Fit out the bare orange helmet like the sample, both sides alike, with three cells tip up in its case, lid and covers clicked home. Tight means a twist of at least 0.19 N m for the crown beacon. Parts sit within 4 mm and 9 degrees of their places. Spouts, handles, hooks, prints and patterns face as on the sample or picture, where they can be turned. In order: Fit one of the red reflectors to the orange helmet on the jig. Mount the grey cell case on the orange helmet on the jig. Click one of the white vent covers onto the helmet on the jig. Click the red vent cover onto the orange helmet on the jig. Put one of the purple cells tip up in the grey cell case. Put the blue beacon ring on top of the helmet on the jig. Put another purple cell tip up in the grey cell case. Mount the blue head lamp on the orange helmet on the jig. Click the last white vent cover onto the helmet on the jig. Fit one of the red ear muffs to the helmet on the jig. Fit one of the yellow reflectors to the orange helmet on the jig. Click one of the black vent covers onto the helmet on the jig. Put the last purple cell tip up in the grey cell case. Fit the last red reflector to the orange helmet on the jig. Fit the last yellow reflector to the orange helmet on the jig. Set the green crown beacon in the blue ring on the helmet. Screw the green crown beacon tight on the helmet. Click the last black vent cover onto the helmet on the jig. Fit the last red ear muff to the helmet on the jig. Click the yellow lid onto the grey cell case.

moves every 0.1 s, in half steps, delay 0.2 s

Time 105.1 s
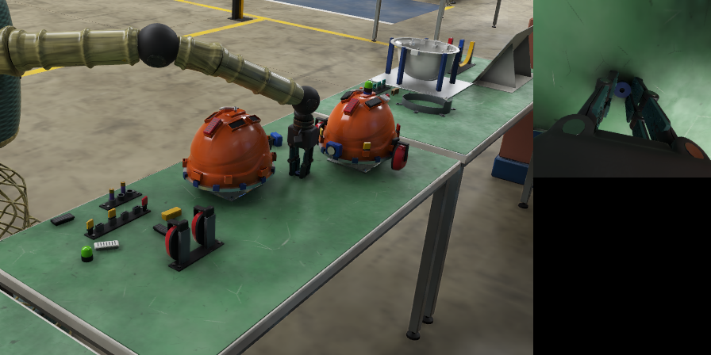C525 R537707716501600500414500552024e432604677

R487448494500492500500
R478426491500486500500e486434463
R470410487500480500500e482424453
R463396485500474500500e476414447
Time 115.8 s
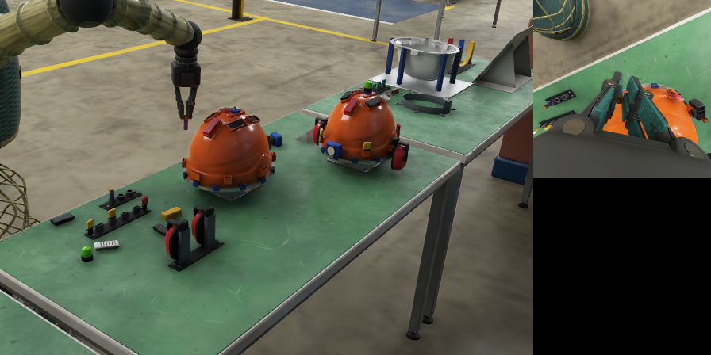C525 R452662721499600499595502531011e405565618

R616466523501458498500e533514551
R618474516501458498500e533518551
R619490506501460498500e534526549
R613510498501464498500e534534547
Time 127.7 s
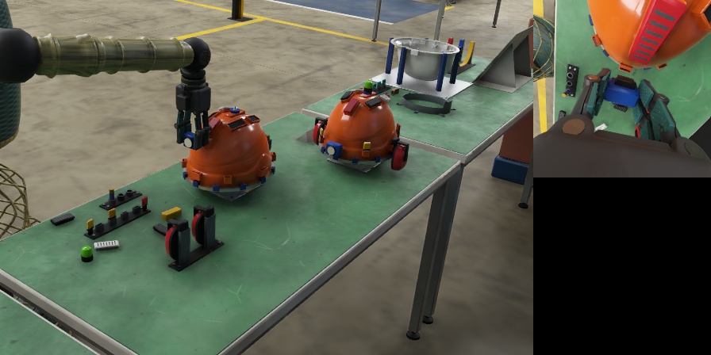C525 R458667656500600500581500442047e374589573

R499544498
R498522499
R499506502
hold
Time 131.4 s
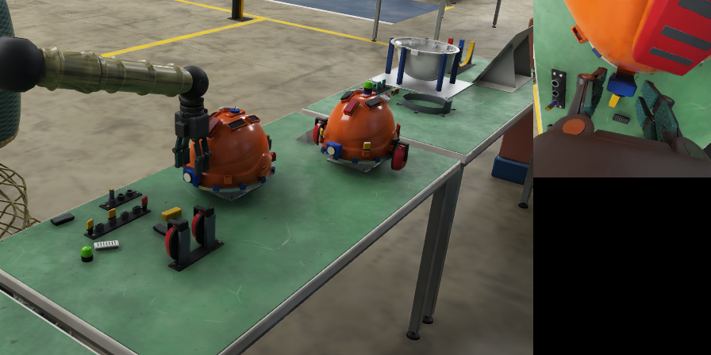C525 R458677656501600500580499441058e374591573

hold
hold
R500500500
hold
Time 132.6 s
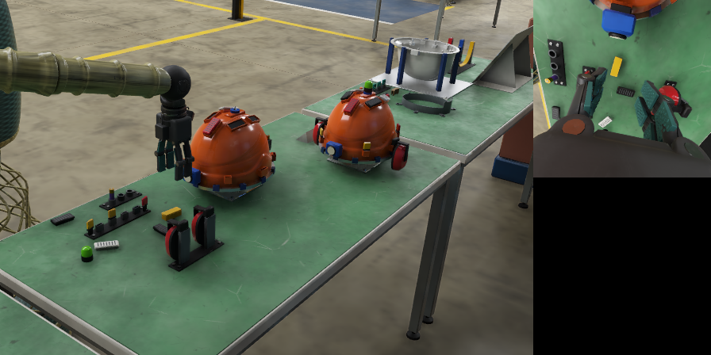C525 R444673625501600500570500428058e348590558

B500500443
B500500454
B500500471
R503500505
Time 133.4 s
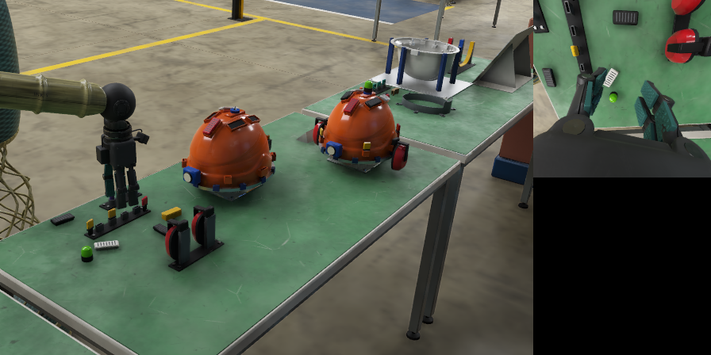C525 R422673594501600500555500416058e315590546

hold
hold
hold
hold
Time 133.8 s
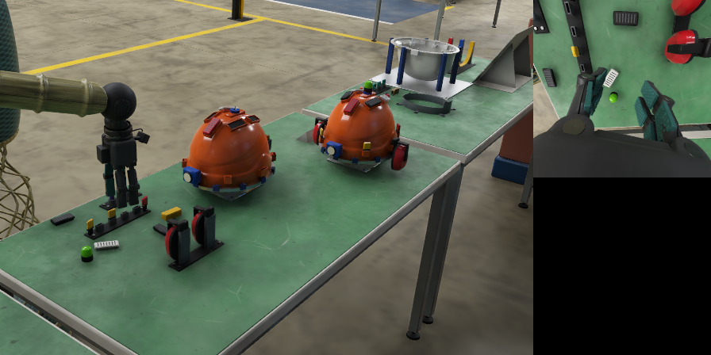C525 R423673594501600500555500416058e315590546

hold
R494512500500504500485
R487528502500510500500
R476552503500518500500
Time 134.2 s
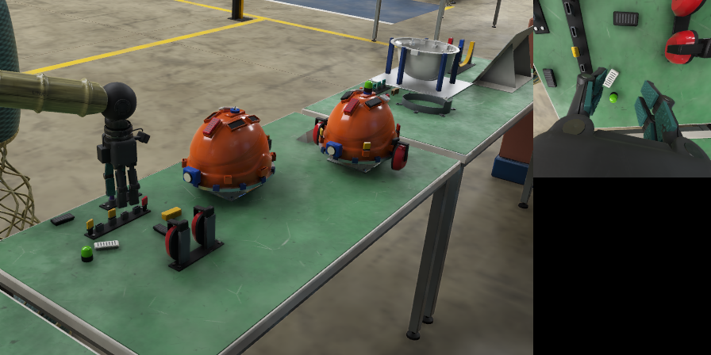C525 R422674594501600500554500416057e315590546

R468572503500524500500
R462584501499528502500
R462580501500528500500e484540489
R472558502500520500500
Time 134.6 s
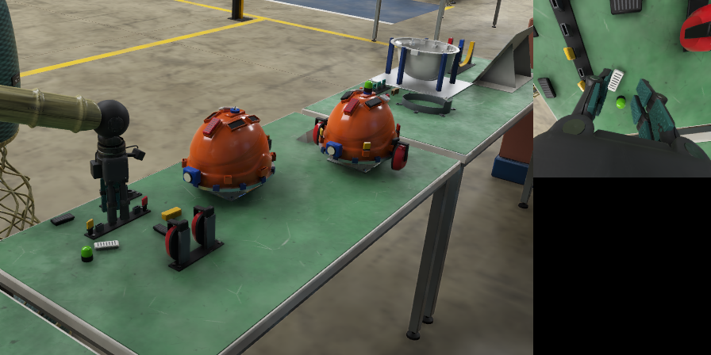C525 R416689594500600500539500408043e313595544

R481536501500512500500
R493516502500506500500
hold
hold
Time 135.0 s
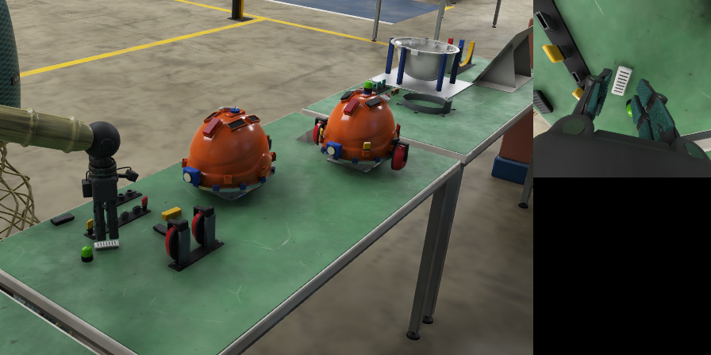C525 R412698594500600500529500404043e311600543

hold
R500506500
R500514500
R499522502
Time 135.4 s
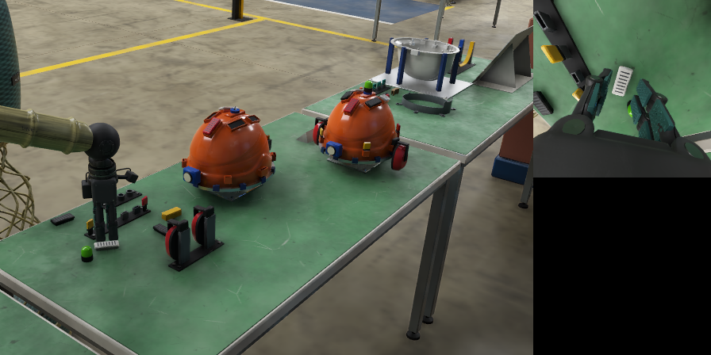C525 R412699594500600500529500404043e311599543

R499526502
R499526502
R500522500
R499514502
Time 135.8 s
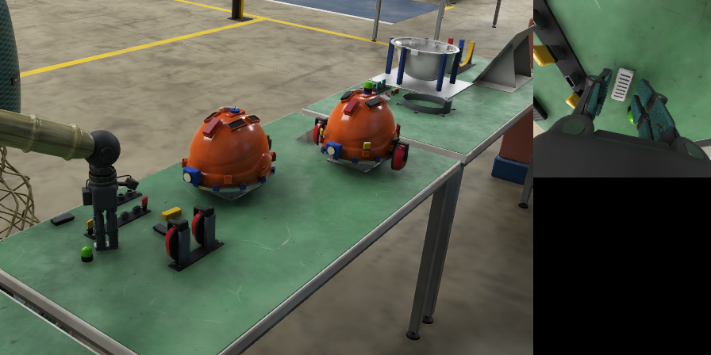C525 R412704594500600500529500404043e314599544

R498506501
R499500502
hold
R499500502500500500460
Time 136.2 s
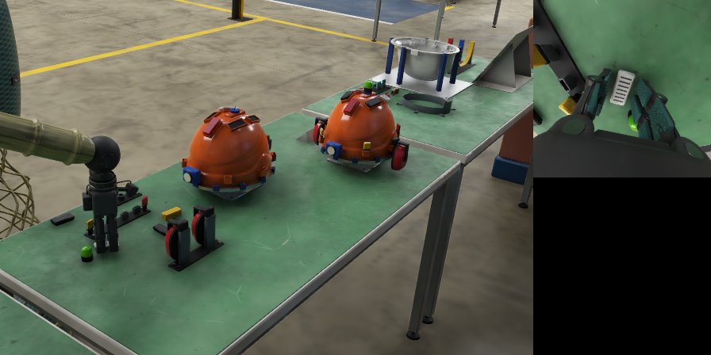C525 R412706594500600500529500404043e314599544

R500500500500500500460
R500498500500500500460
R499498502500500500471
hold
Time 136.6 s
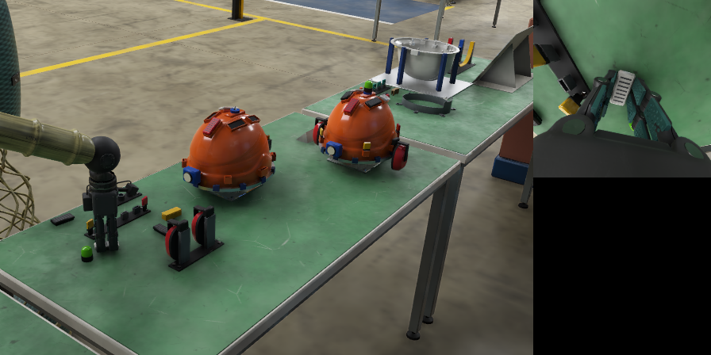C525 R412706594500600500529500404026e314599544

hold
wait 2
R500492500
R503484503
R512472508501498502500
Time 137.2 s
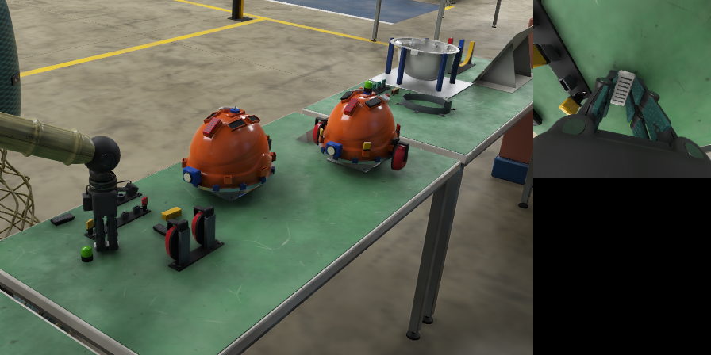C525 R412706594500600500529500404025e314599544

R527462516501496504500
R548450527500492506500e559454526
R569444537500488508500e584442539
R584440547501484511500e603436553
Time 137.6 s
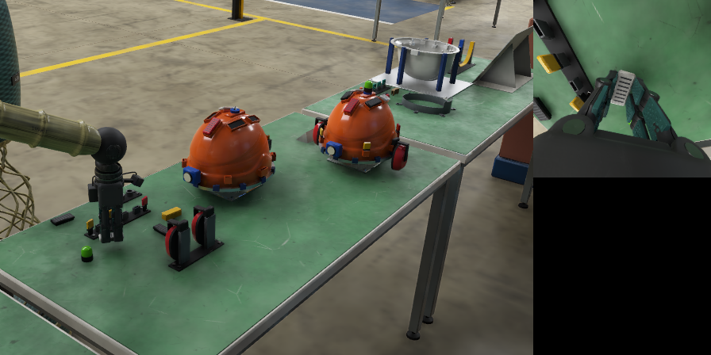C525 R417698597497600500532501405025e321593547

R590440555501482511500e609440563
R593440560502482509500e605448568
R592440562502482509500e600458571
R588440563504480509500e594466571
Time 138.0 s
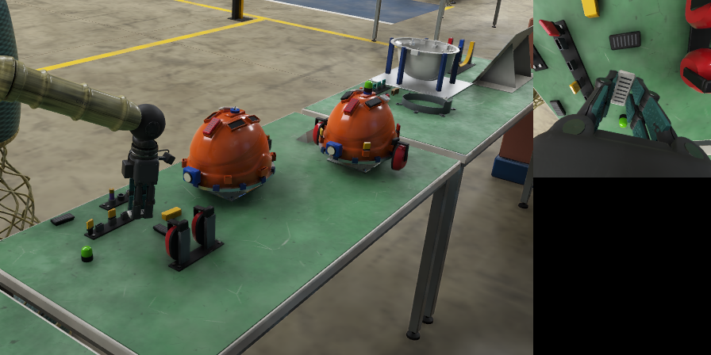C525 R436685609489599500543505410025e344580560

R585440566503482511500e591472574
R586438571503482511500e588478578
R583440572503482511500e585484581
R578442575504482509500e578490581
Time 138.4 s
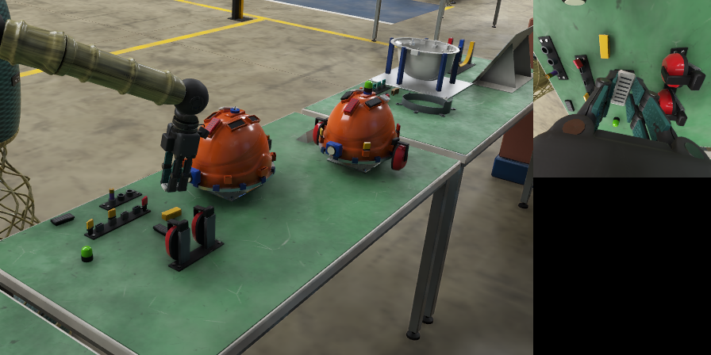C525 R455672623480598501555511417025e364574576

R577440579505482510500e579492587
R575442578505482510500e574498588
R572440581505482510500e573500594
R569442585505482512500e571508600
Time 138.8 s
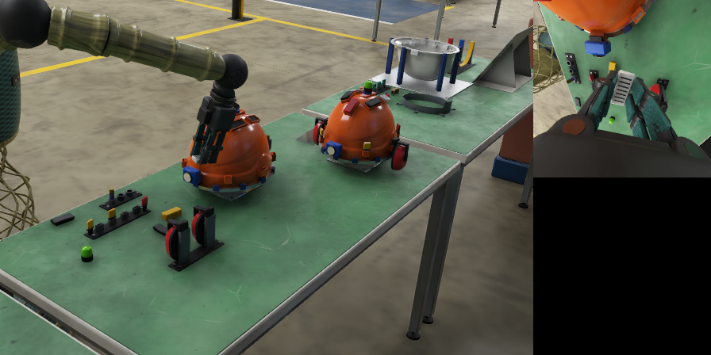C525 R472659640472596501565520426025e381572595

R568444589505482512500e571514608
R565454592505482510500e567518613
R565458598507482510500e566530623
R564472602507482510500e567546634
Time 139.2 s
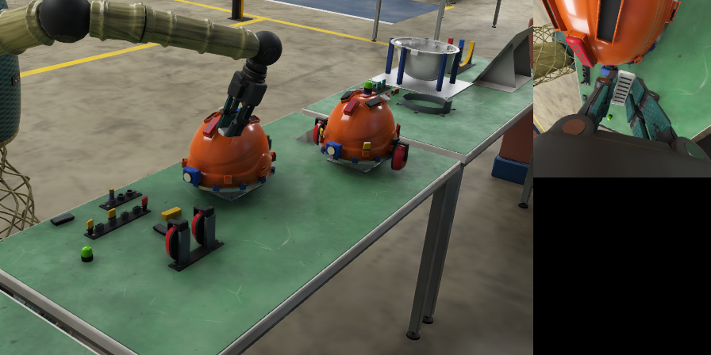C525 R487647659464593501572529437025e396575618

R560486603507482512500e563560648
R551502596507482510500e554568645
R541512583506486508500e541574637
R525520564504490507500
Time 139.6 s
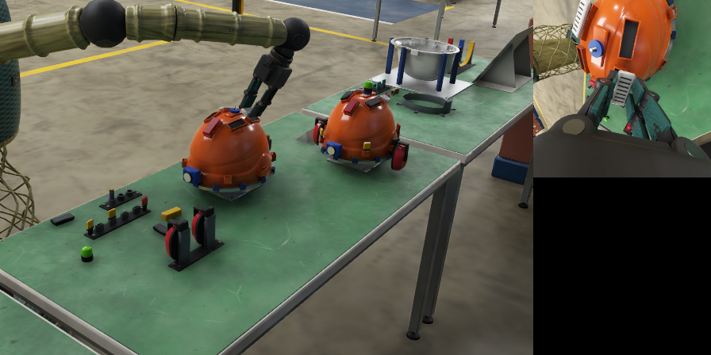C525 R500643681455589502577539449025e409587649

R514528546503492505500e517548592
R505524524
R497514510
hold
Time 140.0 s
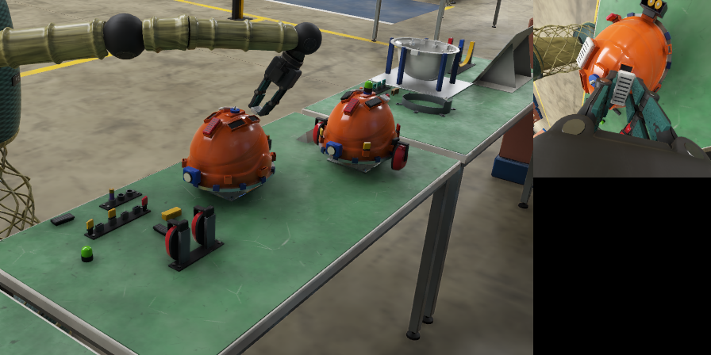C525 R503648692451587501578544455025e413598669

R499502498500500500500
hold
hold
R498498499
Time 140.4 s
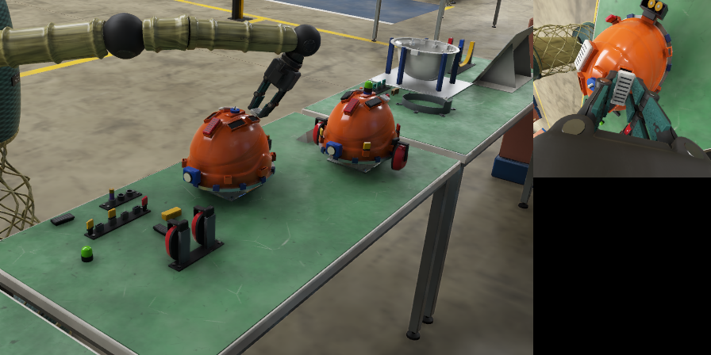C525 R503649692451587501578544455025e413597668

hold
R498500499
R496506499
R492510498
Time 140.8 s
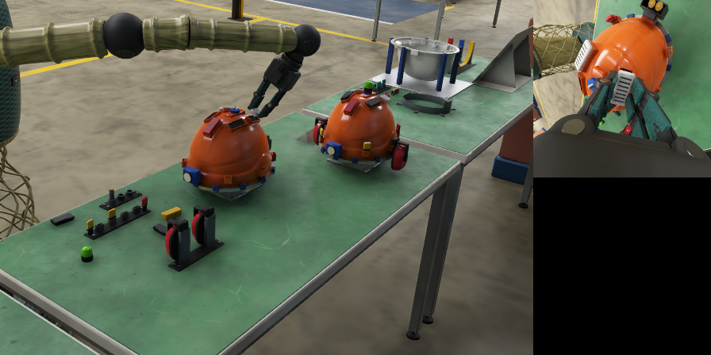C525 R503649692452587501578544455025e413597667

R492512500
R493510502
R493510502
R494508500
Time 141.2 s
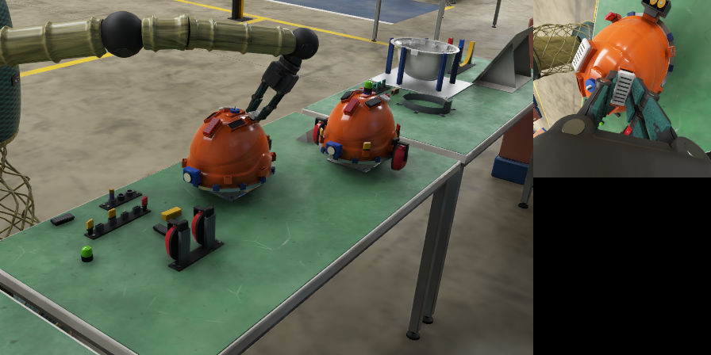C525 R501652692451587501578544455025e412595663

R496504499
hold
hold
R496508501
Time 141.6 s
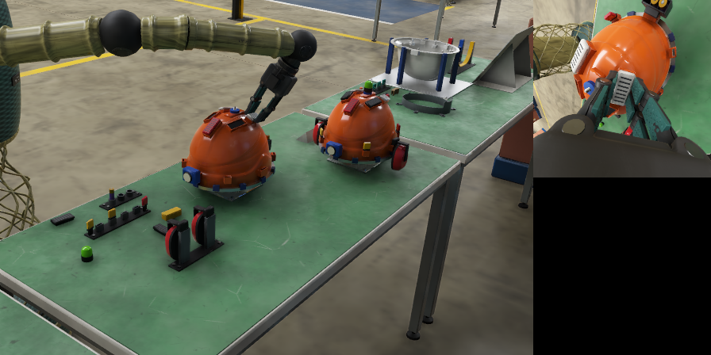C525 R501653692452588501578544455025e412594662

R492514500
R489520501
R485526500
R485526500
hold
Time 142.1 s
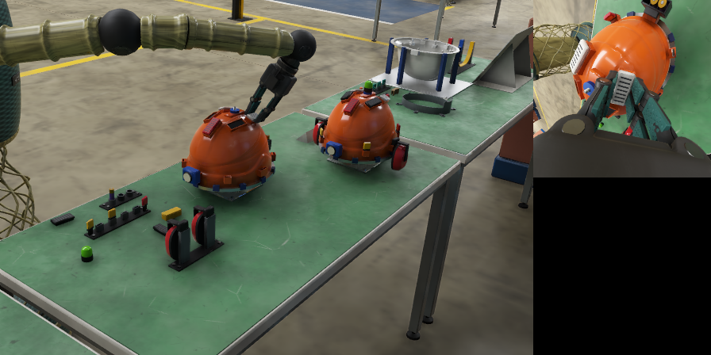C525 R501653692452588501578543455025e412593661

hold
R491516502
R496506501
R498500499
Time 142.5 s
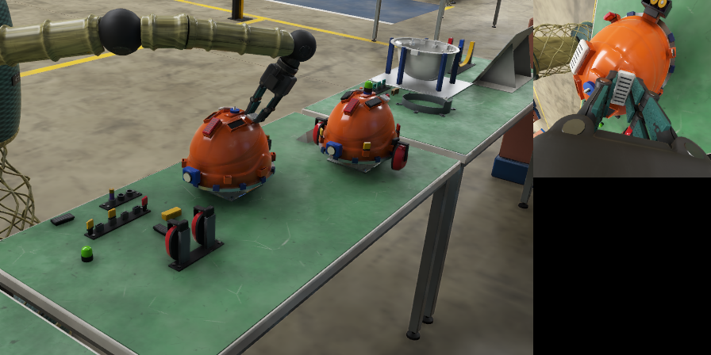C525 R501653692452588501578543455025e412593661

R500496500
R500494500
hold
hold
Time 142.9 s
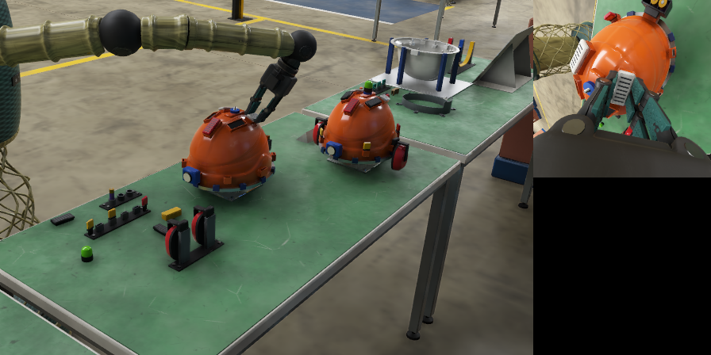C525 R501653692452588501578543455025e412594662

hold
R500494500
R502492501
R504492501
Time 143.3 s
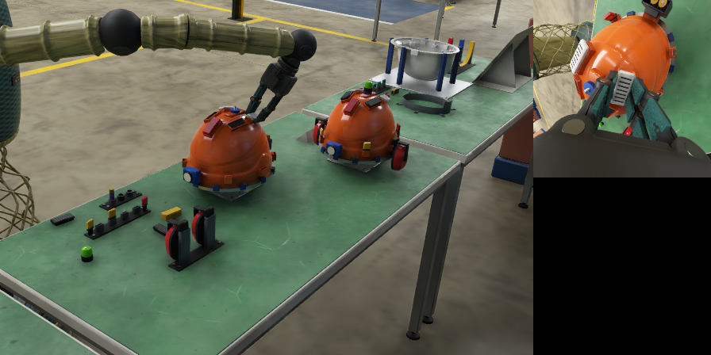C525 R501653692452588501578543455025e412593662

R502492501
hold
hold
R500496500
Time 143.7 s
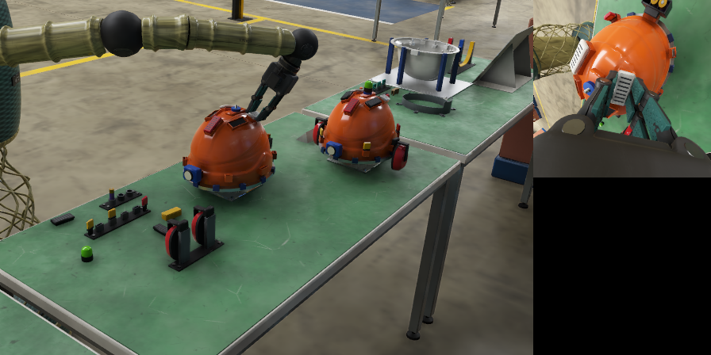C525 R501652692452587501578544455025e412594664

hold
hold
hold
R498500499
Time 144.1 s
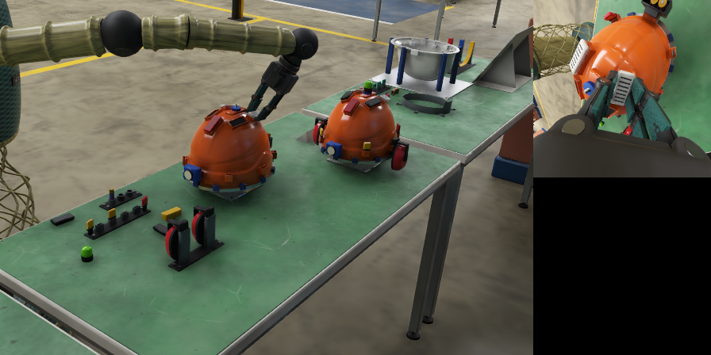C525 R501651692451587501578544455025e412595664

R496504501
R496506501
R494504500
R496502501
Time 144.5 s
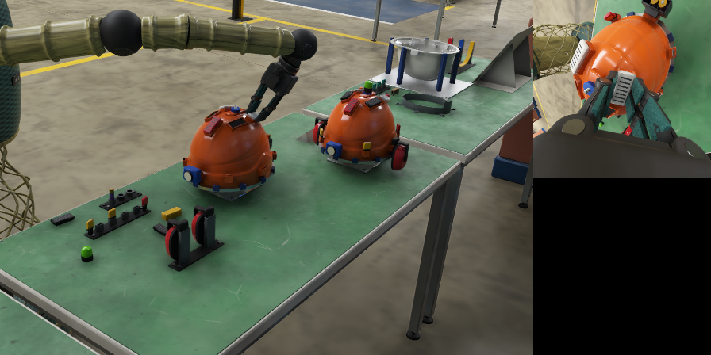C525 R501652692452588501578543455025e412593662

hold
hold
hold
hold
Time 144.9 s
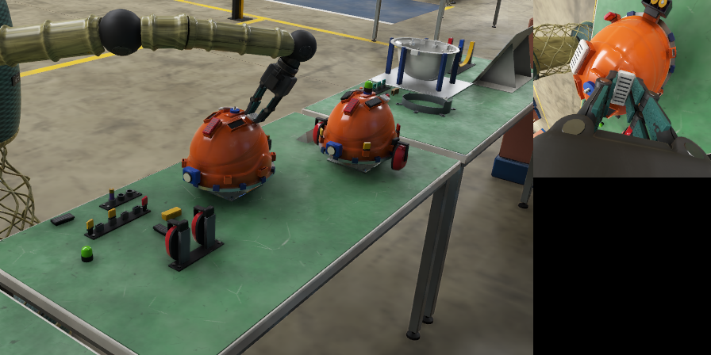C525 R501653692452588501578543455025e412593662

R500498500500500500511
hold
hold
R498500501
R499498502
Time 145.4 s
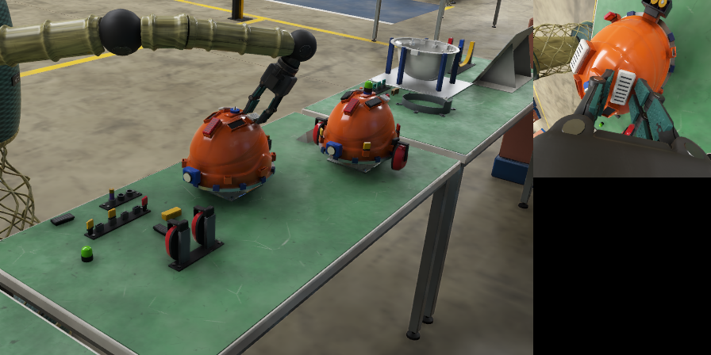C525 R501653692452588501578543455036e412593662

R504492501
R507486498498500499500
R509476492496504499500
R506466481495510496509
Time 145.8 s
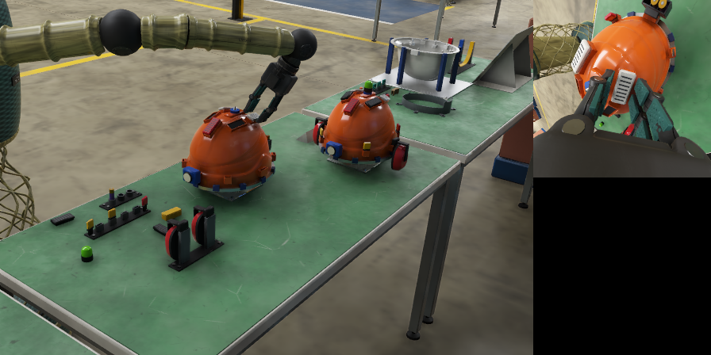C525 R501651692452588501578543455036e412594663

R495460459490520493500
R484464435482532489500
R471476413480544484500
R461494399476552481500e445408367
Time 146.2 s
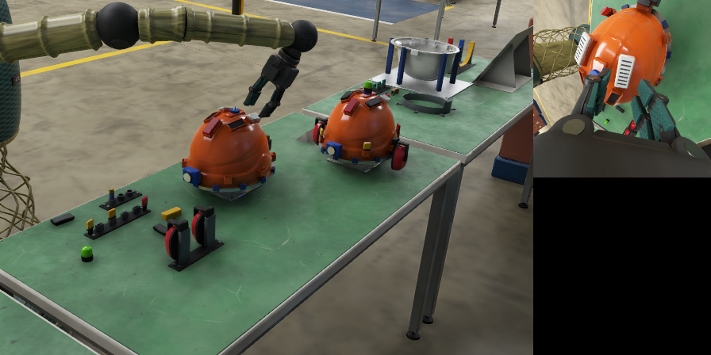C525 R501644683457590500572535441045e409584655

R456512393476556481500e439424372
R456528393479558479500e437436386
R458538394481560480500e436446398
R458542394483558480500e438458411
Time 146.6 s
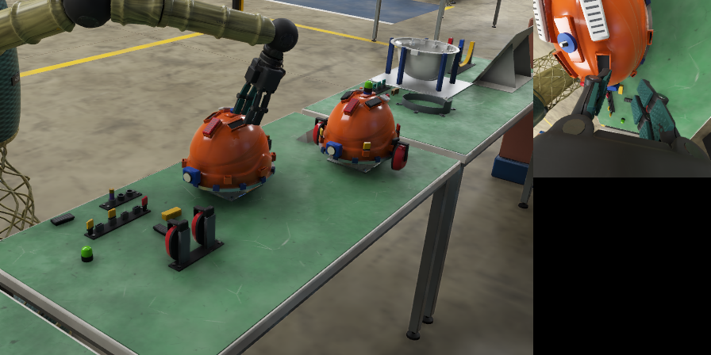C525 R492647661470596499545513412045e396567628

R458546394485558479500e439462418
R457548396487558480500e439468424
R457548396489560480500e440472428
R459546398492558479500e442476435
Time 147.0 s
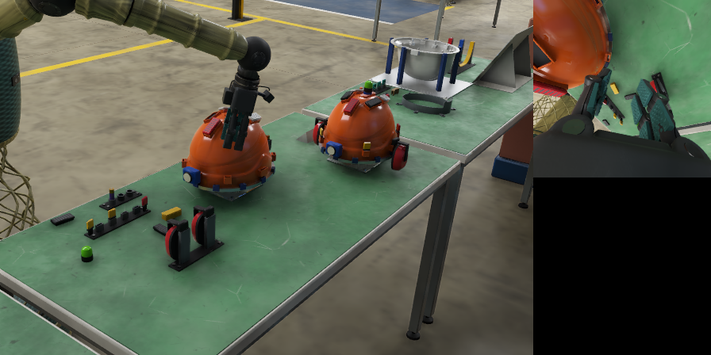C525 R483657638485599498503499400045e383558609

R459546398494558479500e442480441
R461544403495556480500e446484449
R466540415497550482500e456488458
R471530433498538487500
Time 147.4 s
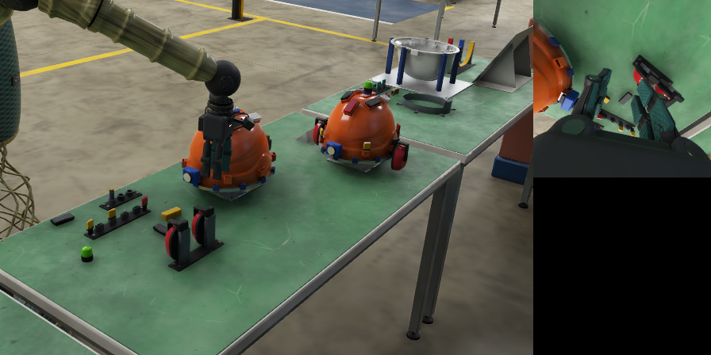C525 R475667615499600497460497408045e370554596

R480522455498526491500
R489510474500516494500
R495504488
hold
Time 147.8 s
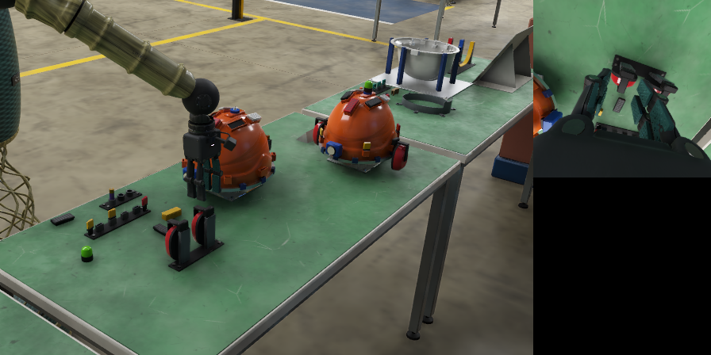C525 R470673604506600496441501419045e365552591

hold
hold
hold
R499508504
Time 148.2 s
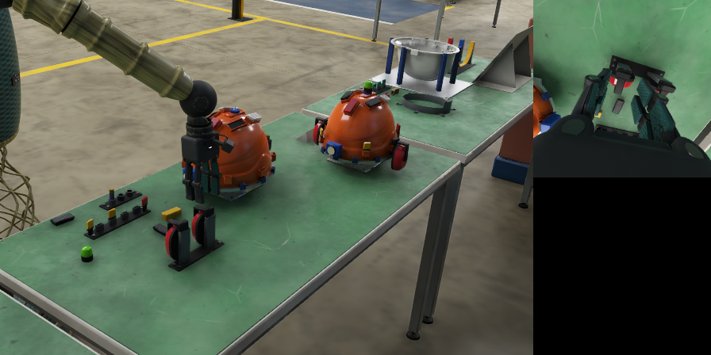C525 R470673604507600496440501420045e365552591

R499518504
R499528502
R499534502
R499534502
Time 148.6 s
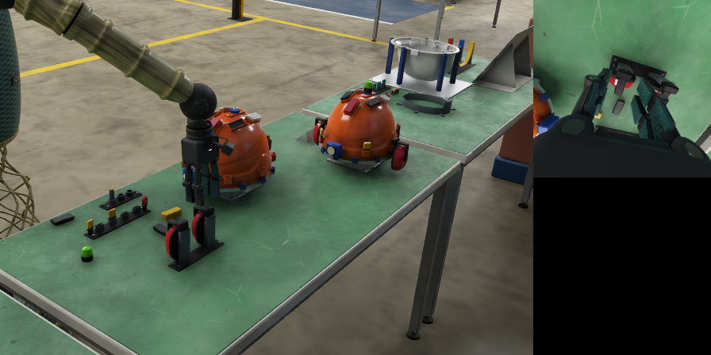C525 R470676604507600496441501420045e366554592

R499528502e511516499
R500516500e507512498
R500508500e504506499
Re502502501
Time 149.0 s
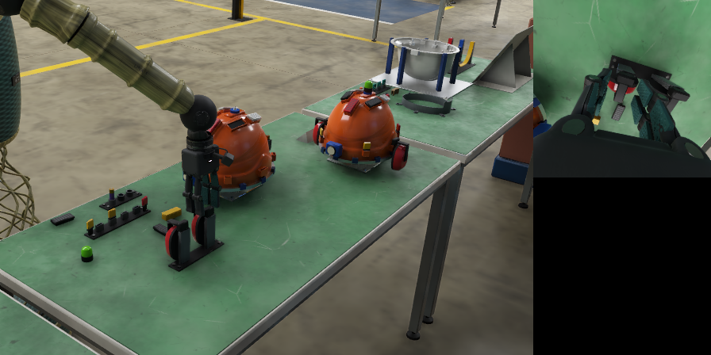C525 R470683604506600496441500420045e368557592

hold
R499498502500500500460
R499498502500500500460
R499498502500500500460
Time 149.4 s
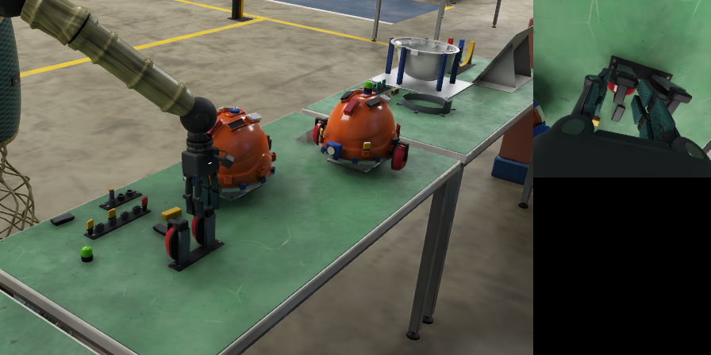C525 R470683604507600496441501420044e369557592

R499498502500500500471
hold
hold
R498494501
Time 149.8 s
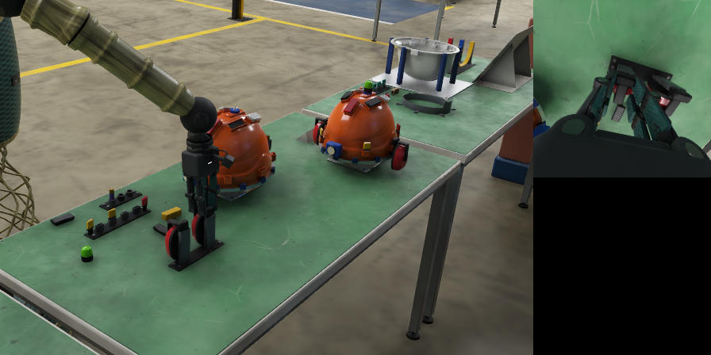C525 R470683604507600496441501420028e369557592

R498486501
R499476502
R499466502
R497458503e484482497
R489452509e480476498
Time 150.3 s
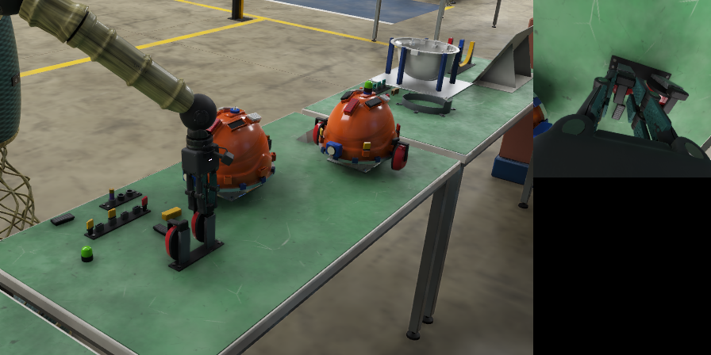C525 R470679604507600496441501420028e367555592

R479450523e476468503
R467450542499500502500e472460509
R454452566e472452517
R448454585e472446525
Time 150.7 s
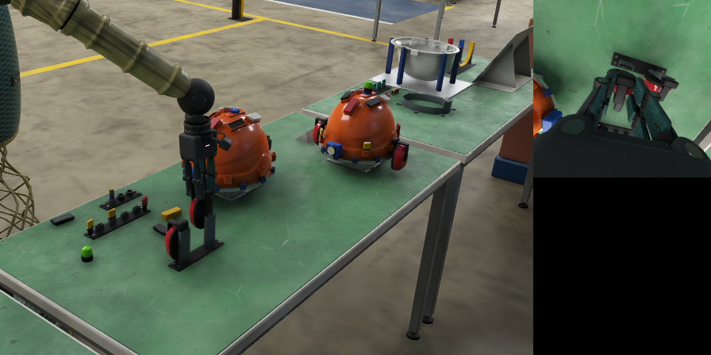C525 R467670608507600496441501420028e361548592

R449454598501500502500e476446533
R452454607e481450538
R457452612503500503500e487452544
R462452616503500505500e492456548
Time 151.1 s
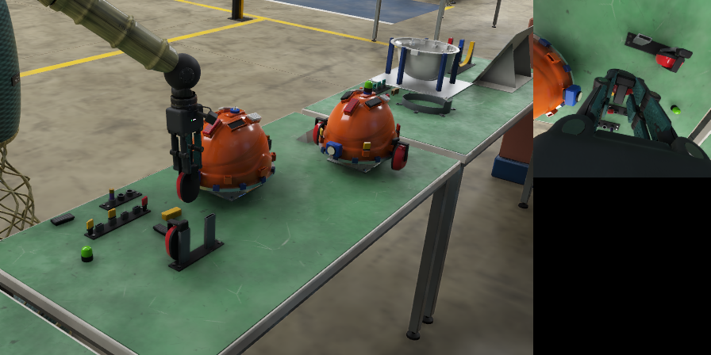C525 R456660626506600496441500420028e356536599

R470454618e499460552
R476458618501500502500e502466557
R484458618503500503500e508470559
R492458621e513474562
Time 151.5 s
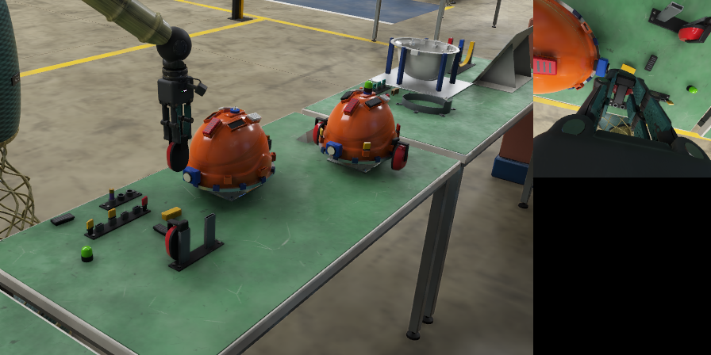C525 R449650650504600497440500420028e355526611

R499462625503500503500e520480566
R505474626e527488570
R512490622e538496571
R518508618504500501500
